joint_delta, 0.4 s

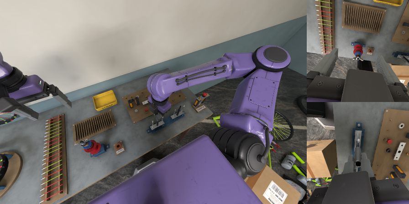R joints 126 59 63 140 -46 -95 -2, 326 -169 158, -1 0 -100, 96 28 0, 18. L joints 161 35 36 107 -11 -96 69, 442 201 312, 0 0 -100, 0 -100 0, 94. Torso joints 742. Base. Head -27 55. Camera 115 -33 620, 52 -26 -82, -45 -89 0

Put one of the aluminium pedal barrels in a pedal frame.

R400490459505338573502493 L499500500501499502500500 T501 B500500500
